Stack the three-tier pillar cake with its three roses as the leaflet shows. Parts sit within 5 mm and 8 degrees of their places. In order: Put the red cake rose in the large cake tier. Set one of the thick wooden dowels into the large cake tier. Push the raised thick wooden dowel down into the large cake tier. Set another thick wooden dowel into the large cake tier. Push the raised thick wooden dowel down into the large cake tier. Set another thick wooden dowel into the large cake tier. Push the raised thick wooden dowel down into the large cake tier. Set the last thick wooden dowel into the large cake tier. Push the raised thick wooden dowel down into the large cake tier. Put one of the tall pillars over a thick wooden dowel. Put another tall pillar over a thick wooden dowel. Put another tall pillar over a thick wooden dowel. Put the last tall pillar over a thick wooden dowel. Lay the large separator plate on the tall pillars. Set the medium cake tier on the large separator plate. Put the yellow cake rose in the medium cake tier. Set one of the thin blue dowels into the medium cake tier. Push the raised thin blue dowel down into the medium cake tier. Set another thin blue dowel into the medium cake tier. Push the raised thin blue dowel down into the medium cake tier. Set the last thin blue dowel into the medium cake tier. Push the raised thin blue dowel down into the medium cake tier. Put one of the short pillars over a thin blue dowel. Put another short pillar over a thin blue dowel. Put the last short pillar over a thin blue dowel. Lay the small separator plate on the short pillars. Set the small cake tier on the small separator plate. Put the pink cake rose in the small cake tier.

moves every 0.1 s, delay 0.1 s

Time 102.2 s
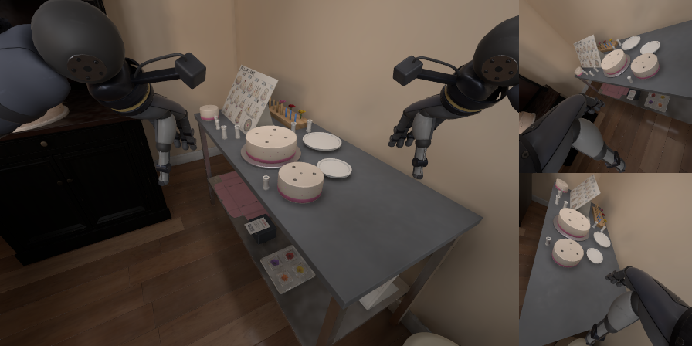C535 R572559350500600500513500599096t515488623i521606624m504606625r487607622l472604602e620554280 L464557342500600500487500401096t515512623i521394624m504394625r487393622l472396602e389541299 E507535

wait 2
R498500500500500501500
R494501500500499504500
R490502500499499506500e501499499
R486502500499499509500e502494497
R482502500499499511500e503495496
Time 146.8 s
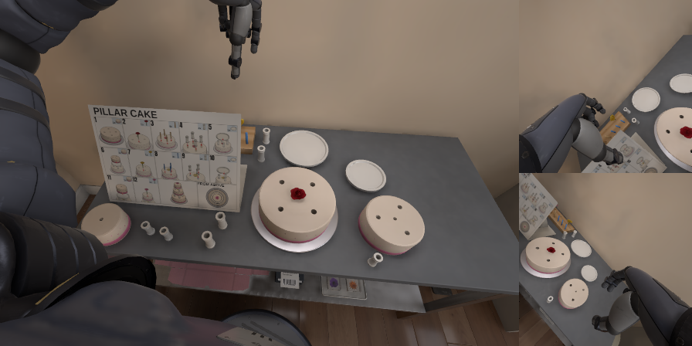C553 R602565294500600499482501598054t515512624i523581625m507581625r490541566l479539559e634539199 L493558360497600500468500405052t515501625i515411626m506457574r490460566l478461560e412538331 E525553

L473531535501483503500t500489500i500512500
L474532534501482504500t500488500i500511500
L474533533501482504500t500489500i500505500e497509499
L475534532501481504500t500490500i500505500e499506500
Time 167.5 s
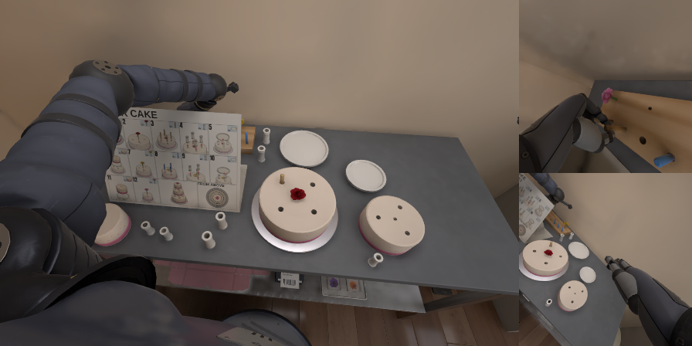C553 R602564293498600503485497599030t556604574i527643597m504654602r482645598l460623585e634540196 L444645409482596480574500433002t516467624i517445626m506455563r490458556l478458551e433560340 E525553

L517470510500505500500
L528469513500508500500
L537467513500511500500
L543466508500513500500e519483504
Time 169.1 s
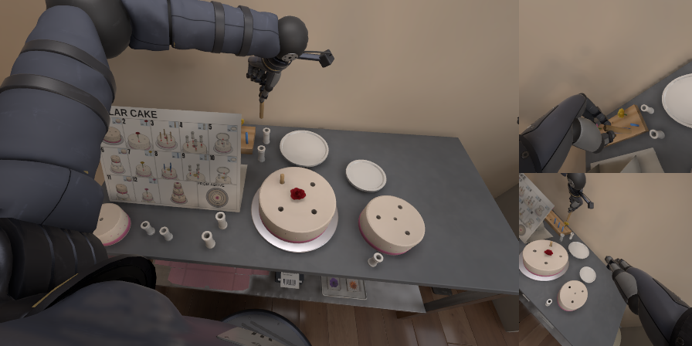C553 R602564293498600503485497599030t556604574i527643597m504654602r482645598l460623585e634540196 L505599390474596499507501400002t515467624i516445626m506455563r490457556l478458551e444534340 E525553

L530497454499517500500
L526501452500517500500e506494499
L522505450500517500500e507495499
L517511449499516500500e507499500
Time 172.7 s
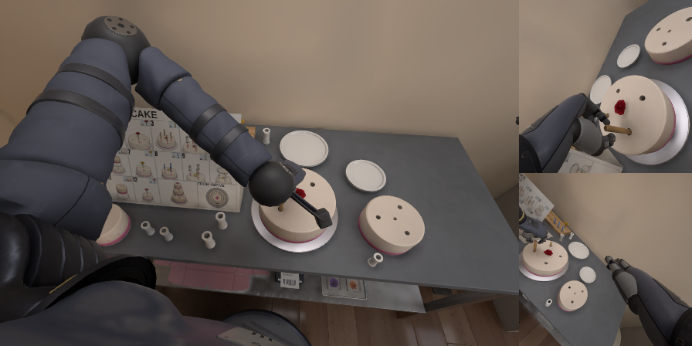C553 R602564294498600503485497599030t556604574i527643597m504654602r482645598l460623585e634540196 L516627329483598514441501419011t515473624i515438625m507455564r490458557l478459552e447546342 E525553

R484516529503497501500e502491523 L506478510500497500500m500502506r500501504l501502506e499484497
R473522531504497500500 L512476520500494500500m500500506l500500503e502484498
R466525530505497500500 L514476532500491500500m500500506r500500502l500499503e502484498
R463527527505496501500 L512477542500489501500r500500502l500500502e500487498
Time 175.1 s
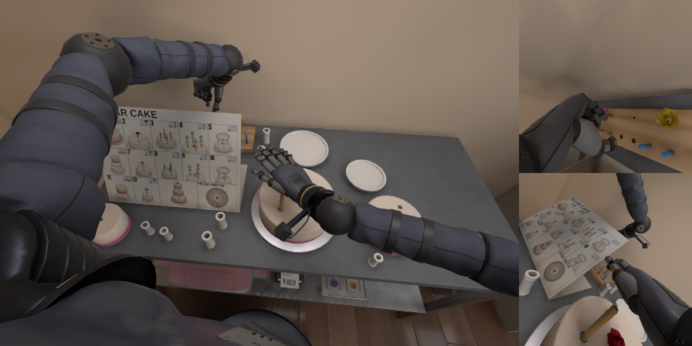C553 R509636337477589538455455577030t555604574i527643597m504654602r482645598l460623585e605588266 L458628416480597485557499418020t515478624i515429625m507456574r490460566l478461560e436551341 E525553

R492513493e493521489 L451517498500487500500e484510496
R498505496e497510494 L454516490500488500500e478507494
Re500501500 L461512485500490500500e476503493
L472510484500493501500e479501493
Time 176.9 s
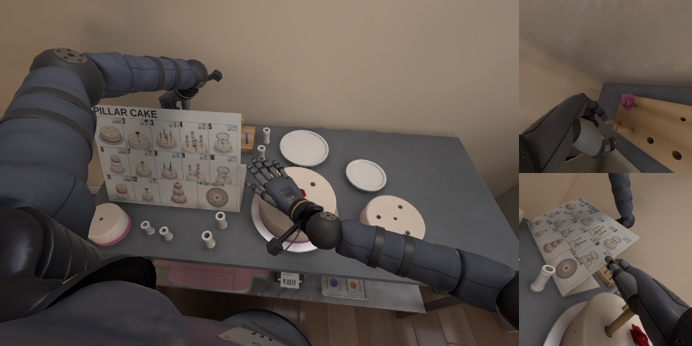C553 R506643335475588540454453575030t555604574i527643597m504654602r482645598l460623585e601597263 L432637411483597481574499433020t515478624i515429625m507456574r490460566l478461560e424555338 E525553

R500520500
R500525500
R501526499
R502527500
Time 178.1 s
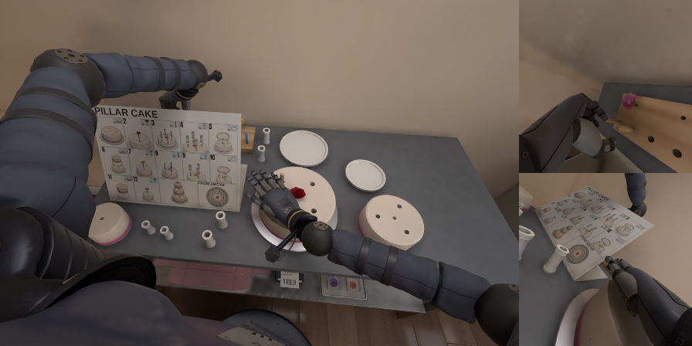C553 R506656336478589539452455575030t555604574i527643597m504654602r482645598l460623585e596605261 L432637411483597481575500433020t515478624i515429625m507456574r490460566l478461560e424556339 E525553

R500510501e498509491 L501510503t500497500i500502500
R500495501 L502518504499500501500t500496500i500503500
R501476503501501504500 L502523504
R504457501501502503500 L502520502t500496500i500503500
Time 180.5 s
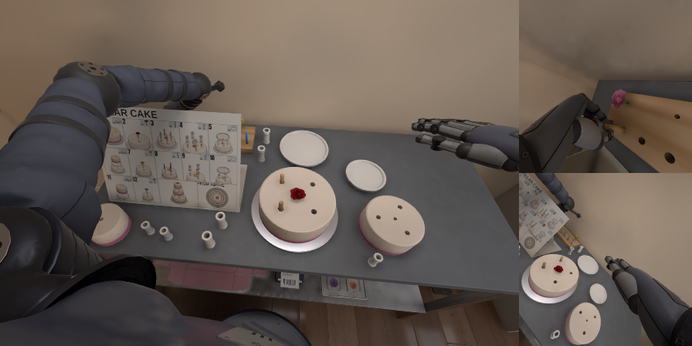C553 R578577304496599510478489597030t555604574i527643597m504654602r482645598l460623585e635541214 L432646411483596480575500433000t515463624i516441625m507456569r490460561l479460556e428561339 E525553

R542474482495504499500
R542476483496504499500 Lm500500497r500499497l500499498
R537481485496503499500
R528487488497502499500 Lm500500497l500499498
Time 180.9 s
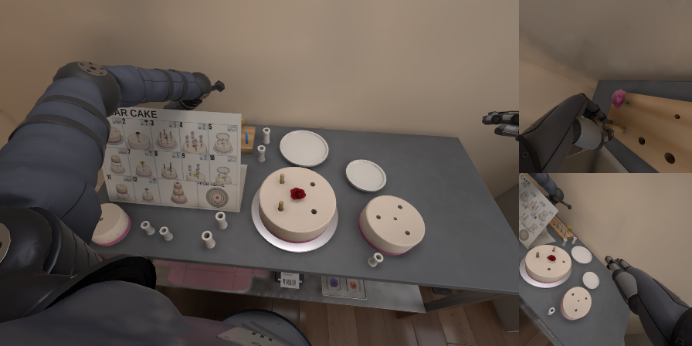C553 R596566296497600504484496599030t555604574i527643597m504654602r482645598l460623585e635541201 L432646411483596480575500433000t515463624i516441625m507456566r490459558l478460553e428561339 E525553

R515494493
R505498498 Lm500499498r500499499l500499498
hold
hold
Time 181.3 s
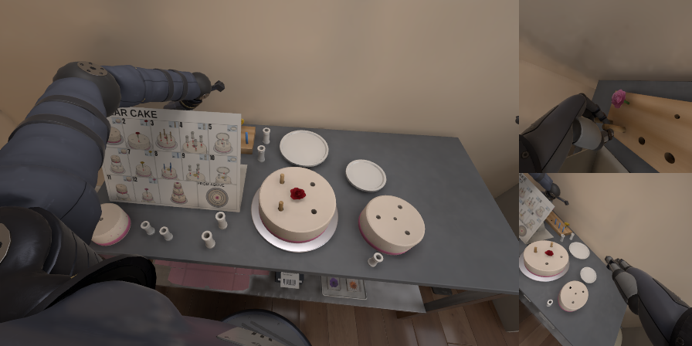C553 R602564293498600502485498599030t555604574i527643597m504654602r482645598l460623585e634542198 L432646411483596480575500433000t515463624i516441625m507455563r490459557l478458551e428561339 E525553

L500487500r499499499
L501475501500501500500
L507472506500502500500
L515476512500504500500t502490497i502510497r500499500
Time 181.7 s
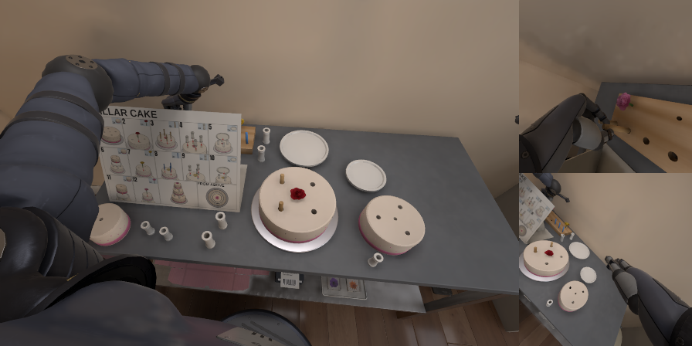C553 R602564293498600502485498599030t555604574i527643597m504654602r482645598l460623585e634542198 L433639411482596480574500433000t515463624i516441625m507455563r490458556l478458551e426558338 E525553

L529478517500508500500t501494498i501506498
L541479518500511500500t501495499i501504499m500500501l501500501e526491507
L549480511500512500500r500500501
L552480502500513500500m500501502l501501501
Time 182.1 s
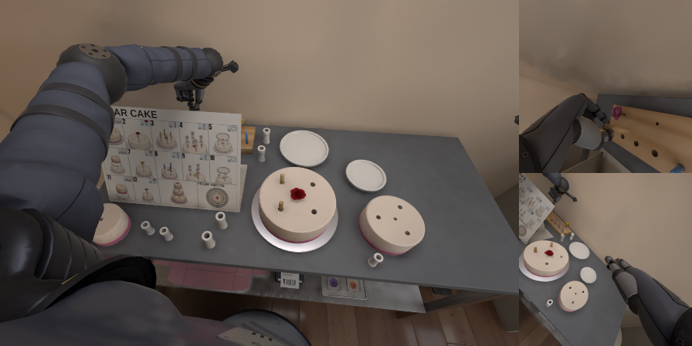C553 R602564293498600502485498599030t555604574i527643597m504654602r482645598l460623585e634542198 L446630418480597483565499424001t516463624i516440625m507455563r490457556l478458551e433555340 E525553

L552483494500514500500i500505498r500501501l500501501
L551484489500515500500e510486501
L551486484500516500500e509485501
L550487480500516500500e506488500
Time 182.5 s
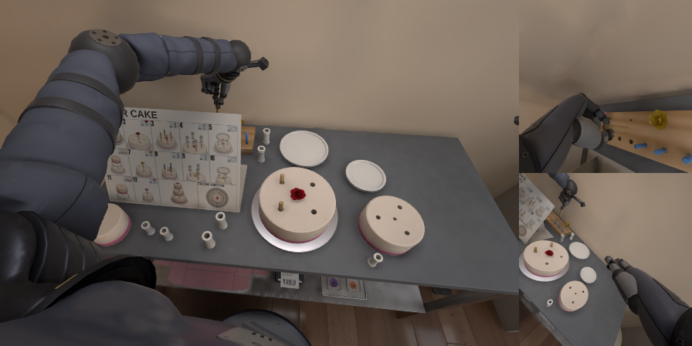C553 R602564293498600502485498599030t555604574i527643597m504654602r482645598l460623585e634542198 L468623415477596487547500412000t516463624i516440625m507456565r490458557l478459552e440550342 E525553

L549489476500516500500e507488500
L548490474500516500500
L547491473500517500500
L546492470500517500500
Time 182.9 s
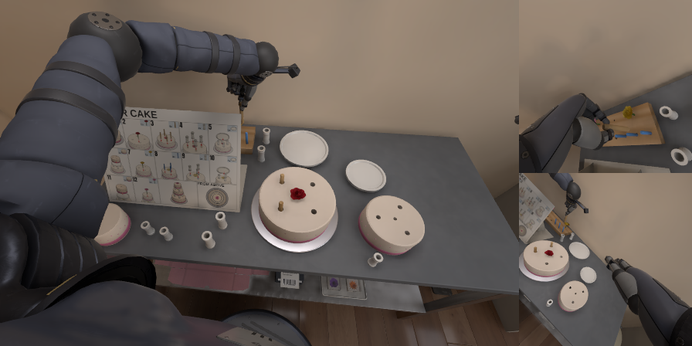C553 R602564293498600502485498599030t555604574i527643597m504654602r482645598l460623585e634542198 L489618405474596494525500403000t516463624i516440625m507456565r490458557l478459552e443545342 E525553

L545492468500518499500e509491500
L544493467499518499500e512491500
L542495465499517500500e514493500
L541495463500517500500e515495500
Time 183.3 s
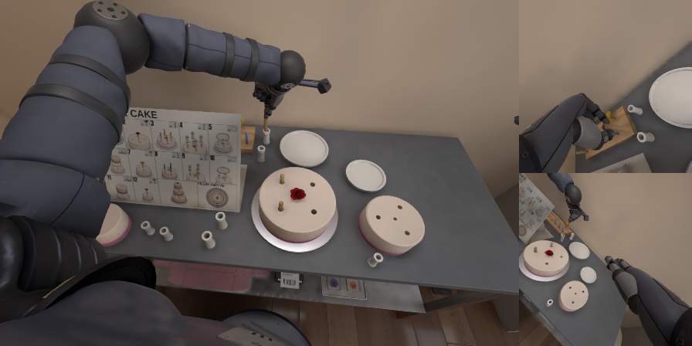C553 R602564293498600502485498599030t555604574i527643597m504654602r482645598l460623585e634542198 L509615392474596500498500400000t516463624i516440625m507456565r490458557l478459552e447541342 E525553

L539496461500517500500e514493499
L537498460499517500500e515495499
L535499458499517500500e516496499
L534499456500516499500e516498499
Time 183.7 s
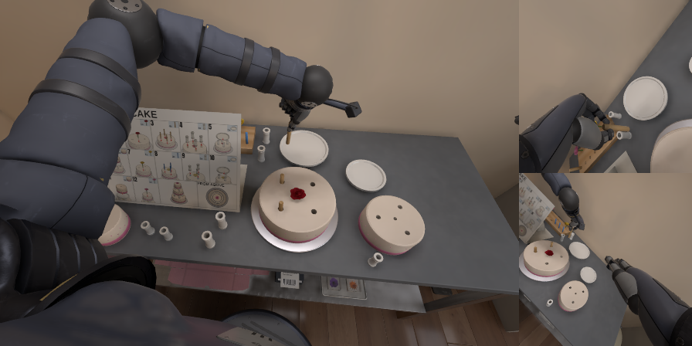C553 R602564293498600502485498599030t555604574i527643597m504654602r482645598l460623585e634542198 L525614375474596507473500404000t516463624i516440625m507456565r490458557l478459552e454539342 E525553

L531501454500516499500e519497498
L527503452500515500500
R500500500 L522505450500515500500
L517508448499514500500
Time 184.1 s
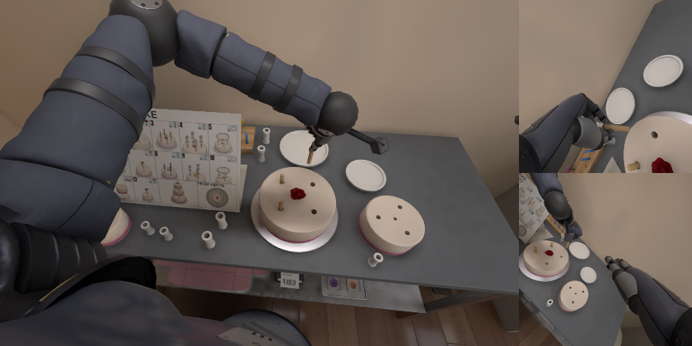C553 R602564293498600502485498599030t555604574i527643597m504654602r482645598l460623585e634542198 L538614355477596513452501412000t516463624i516440625m507456565r490458557l478459552e461537341 E525553

L508510448499513500500e514503498
L499512450499512500500e511502498
L492513458500509500500
L488512469500506500500
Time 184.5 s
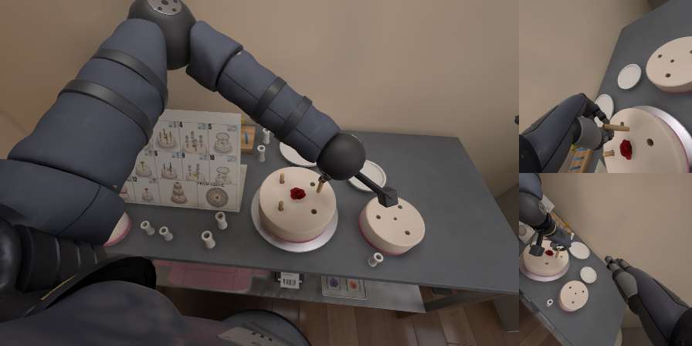C553 R602564293498600502485498599030t555604574i527643597m504654602r482645598l460623585e634542198 L540619333480596517436500423000t516463624i516440625m507456565r490458557l478459552e467538340 E525553

L491507483499504500500
L497502495
L500500500500500500500
hold
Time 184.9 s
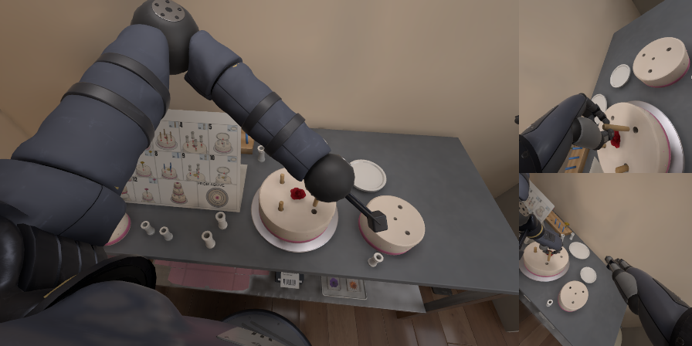C553 R602564293498600502485498599030t555604574i527643597m504654602r482645598l460623585e634542198 L538621327481597518433500426000t516463624i516440625m507456565r490458557l478459552e468540340 E525553

hold
hold
hold
L500503498498500500500
L501506496497500500500
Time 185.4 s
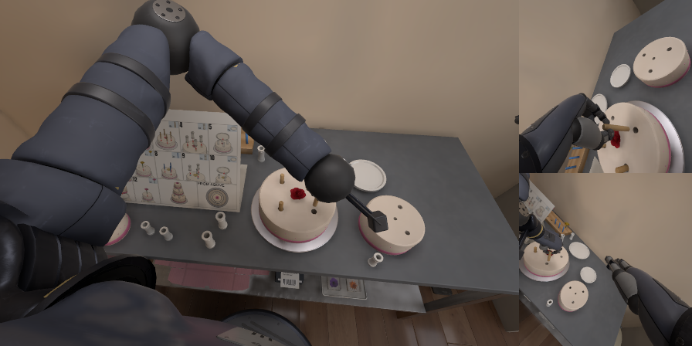C553 R602564293498600502485498599030t555604574i527643597m504654602r482645598l460623585e634542198 L538621327481597518433500426000t516463624i516440625m507456565r490458557l478459552e468540340 E525553

L501509496
L500510498499500500500
L500512499
L500513499
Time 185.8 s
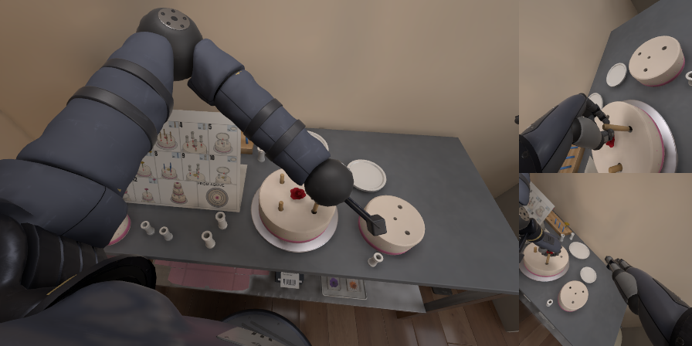C553 R602564293498600502485498599030t555604574i527643597m504654602r482645598l460623585e634542198 L538625326481597515433498426000t516463624i516440625m507456565r490458557l478459552e468543341 E525553

L499509499
hold
Lt500494498i501505499
Lt500492497i501507498
Lt500490496i501509497m500499499r500499499
L500502501t501489496i502511497l500499499
L500504501t501488496i502512497m500499498
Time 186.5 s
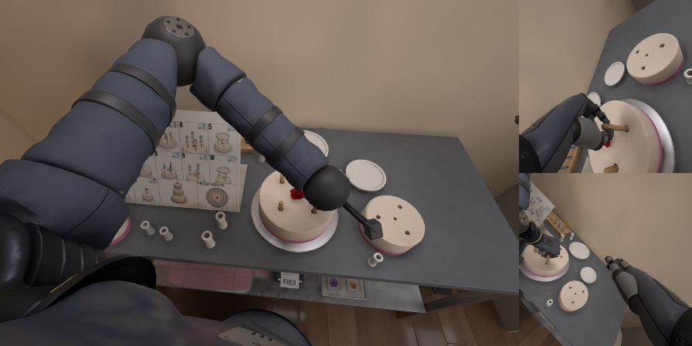C553 R602564293498600502485498599030t555604574i527643597m504654602r482645598l460623585e634542198 L538628326481597515433498426000t515462624i516440625m507456565r490458557l478459552e469546341 E525553

Li502512496
hold
Li502513496r500500499
hold
Lt501490497i501509497
Lt500497499i500503499e503496499
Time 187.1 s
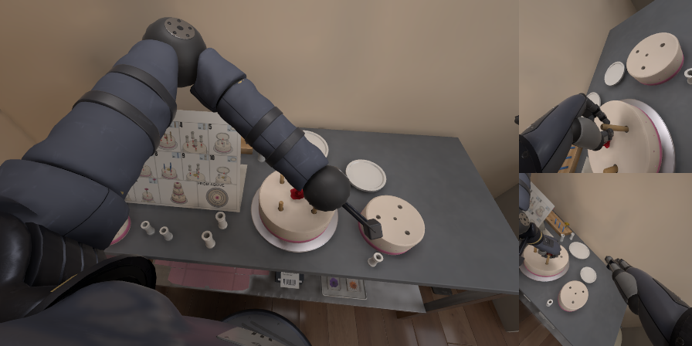C553 R602564293498600502485498599030t555604574i527643597m504654602r482645598l460623585e634542198 L538629326481597515433498426000t515462624i516441625m507455563r490457556l478458551e469546341 E525553

L499501500t500501500i500499500r500500501
L500500500t500502500i500498500
L500499500t500503500i500497500
L500498500t500504500i500496500
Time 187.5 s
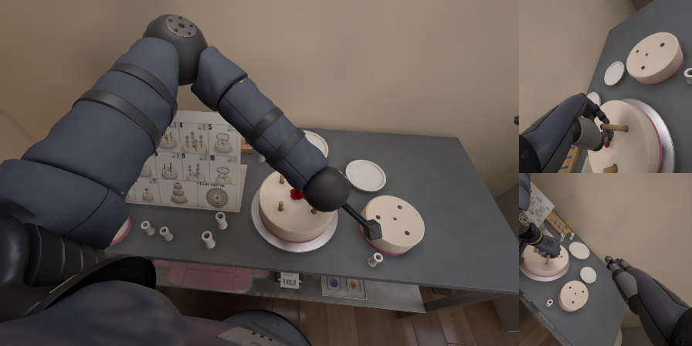C553 R602564293498600502485498599030t555604574i527643597m504654602r482645598l460623585e634542198 L538629326480597515433498426002t515464624i516439625m507455563r490457557l478458551e470545340 E525553

L500496500t500512500i499490500m500501505r500501504l501502502
L500490500i499492500m500501504l500501503
R499501501 L501483502t501509500m499501508r500501503l501502505
R491508505501500500500 L505478511500498500500t500504500m499501507r500502504l500501503
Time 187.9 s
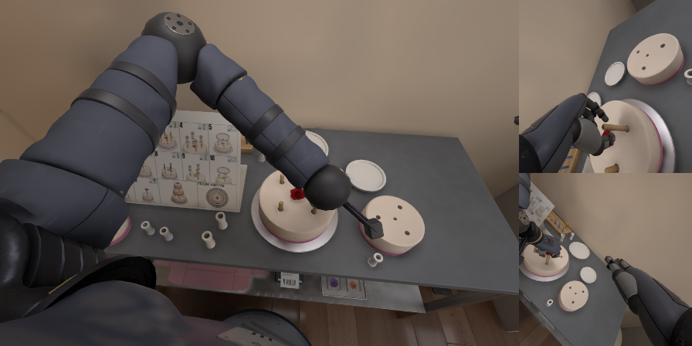C553 R602564293498600502485498599030t555604574i527643597m504654602r482645598l460623585e634542198 L538627326480597515433498426015t515473624i515430625m507456566r490458560l478460553e469544340 E525553

R482517510502500501500 L508476521500495500500m499500506r500502504l501502503
R474525515503500501500 L508476535500492500500m500500503l501501503
R469530519505500500500 L503477545500490500500m500500502r500500502
R466533520506500500500 L494481550500488500500r500500502e485488500
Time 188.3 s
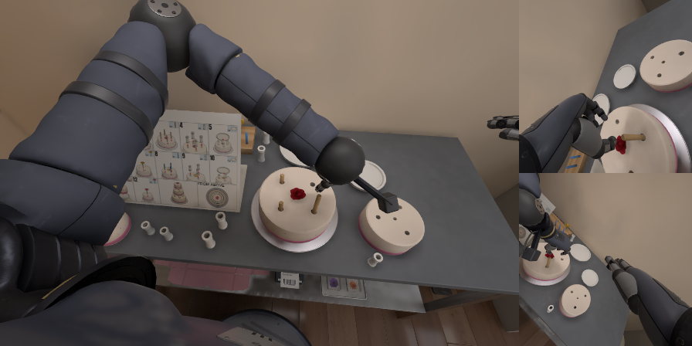C553 R595571298497600505485495599030t555604574i527643597m504654602r482645598l460623585e635543201 L541617334479597514438498422020t515477624i515428625m506457573r490460564l479461557e466539340 E525553

R465534520506500501500e502501524 L485486550500487500500l500500501
R466533519506500501500 L478491548501487500500r500500501
R467533519507500501500 L473495547501487500500
R466534519507500501500 L469498545501486500500l500499501
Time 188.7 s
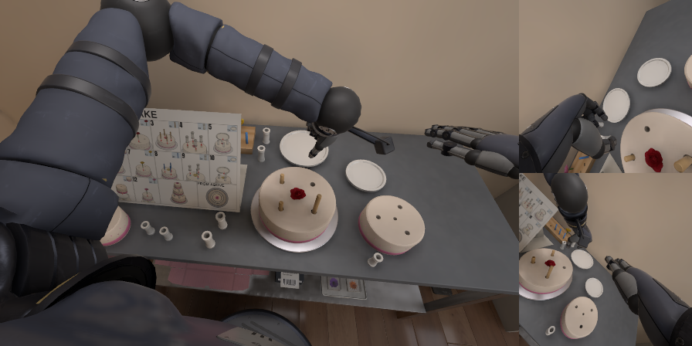C553 R581585306496599513485487598030t555604574i527643597m504654602r482645598l460623585e635543212 L535611355477597509453498412020t515477624i515428625m506457574r490460566l479462559e459535341 E525553

R466534519508500501500 L466500544501485500500
R467534519508500501500 L464503541501485500500e480501500
R467534519508500501500 L463504539500485500500
R468534519508500501500 L462505538500484500500
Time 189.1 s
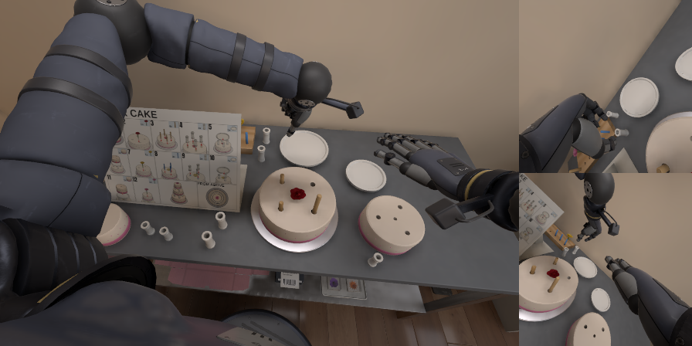C553 R566599315495597523485476596030t555604574i527643597m504654602r482645598l460623585e634551228 L521611374476597505473498404020t515477624i515428625m506457574r490460566l479461560e449537341 E525553

R468534519508500501500e484535537 L460507537501484500500
R467534519507500500500e482536535 L458508535501484500500
R468535519507500500500e479539531 L457508534501484501500
R468535519507500501500e476540527 L457509532500484501500
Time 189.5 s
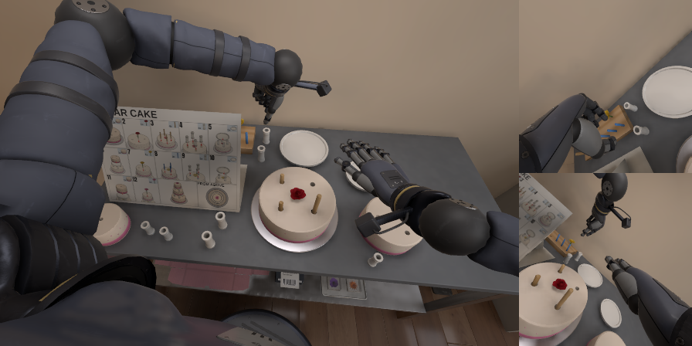C553 R552614323494594533485466593030t555604574i527643597m504654602r482645598l460623585e628565244 L504614390475597499497499400020t515477624i515428625m506457574r490460566l479461560e442540341 E525553

R469536518507500501500e474540523 L457510530500484500500
R470537518507500500500e472539520 L456511529501484500500
R471537517506500500500e472537516 L454511528501484501500
R477532513504500501500e476530510 L453512526500484501500
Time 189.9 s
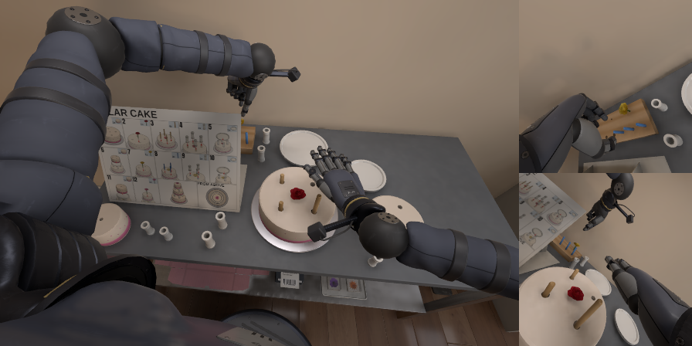C553 R539630332493591542486458589030t555604574i527643597m504654602r482645598l460623585e618582254 L485618403476597494521499402020t515477624i515428625m506457574r490460566l479461560e437543341 E525553

R485526508503500501500e483522504 L452512524500485500500
R493514504 L452513521501485500500
R498505501501500500500 L452513519501485501500
L451514517501486501500e496511499
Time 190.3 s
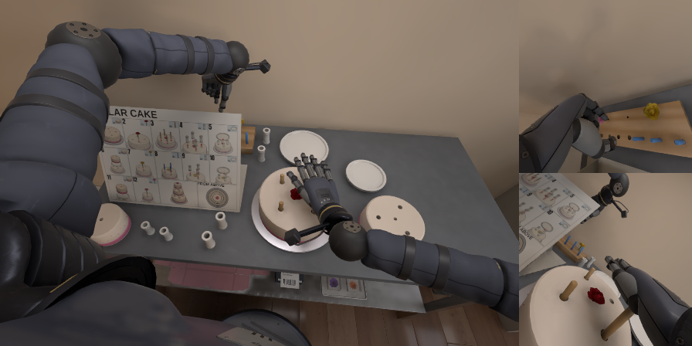C553 R531641336492589546486454587030t555604574i527643597m504654602r482645598l460623585e610592257 L465623413478597488543499410020t515477624i515428625m506457574r490460566l479461560e434548341 E525553

L450515514500487500500e495510499
L449516509500487500500
R500499499 L449516503501487500500
L449515495501488501500
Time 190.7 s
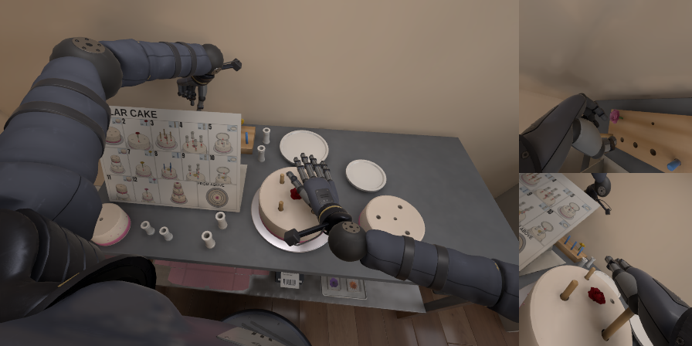C553 R531641336492588546486453587030t555604574i527643597m504654602r482645598l460623585e610592257 L444630419480597484560499420020t515477624i515428625m506457574r490460566l479461560e432553340 E525553

L451515488500489501500
L462512483500491500500
R500500500 L474509481500494500500
L487504487e487494495
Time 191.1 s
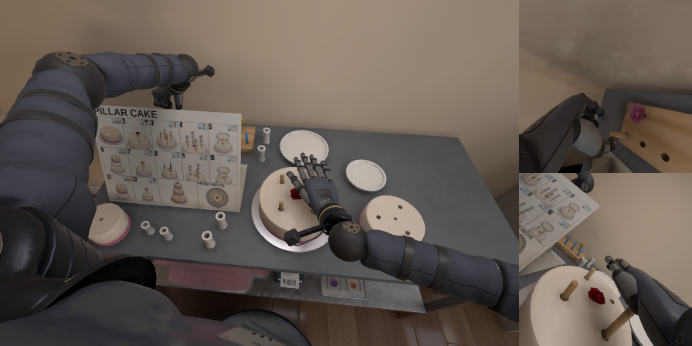C553 R531640336492588546486453587030t555604574i527643597m504654602r482645598l460623585e610592257 L424636415483597481572499431020t515477624i515428625m506457574r490460566l479461560e423557337 E525553

Le497495499
L501499500
hold
L500499500500499500500
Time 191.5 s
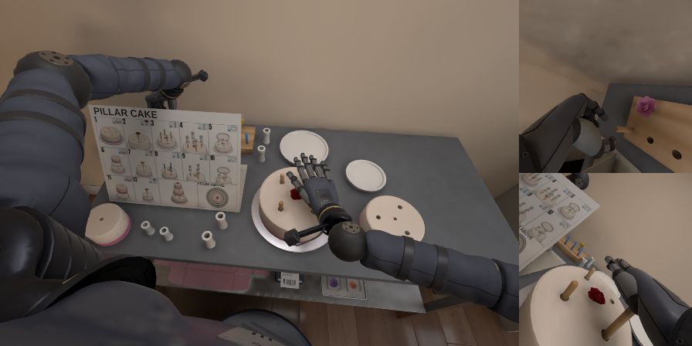C553 R531641336492588546486453587030t555604574i527643597m504654602r482645598l460623585e610592257 L421637412483597481574500433020t515477624i515428625m506457574r490460566l479461560e419556336 E525553

hold
L500500500
hold
hold
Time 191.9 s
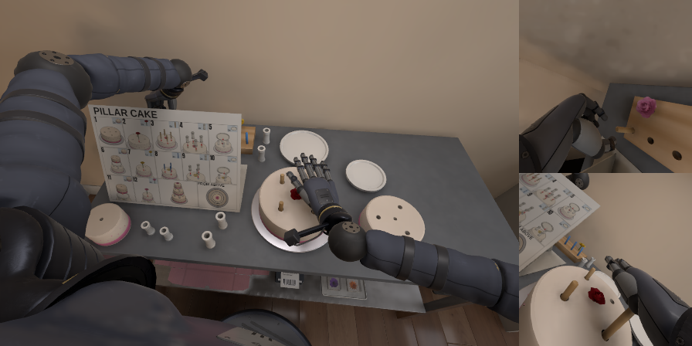C553 R531641336492588546486453587030t555604574i527643597m504654602r482645598l460623585e610592257 L421637412483597481574500433020t515477624i515428625m506457574r490460566l479461560e420556336 E525553

hold
R500507500
R501514500
R501517499
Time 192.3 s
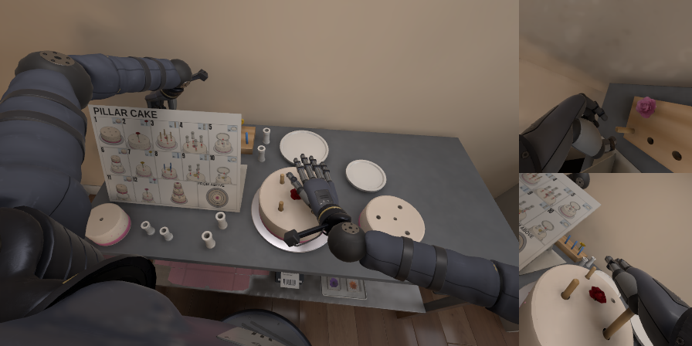C553 R531643336492588546486453587030t555604574i527643597m504654602r482645598l460623585e610593257 L421637412483597481574500433020t515477624i515428625m506457574r490460566l479461560e420556336 E525553

R500517499
R500521499
R501528499e494512496
R502530500e494513495
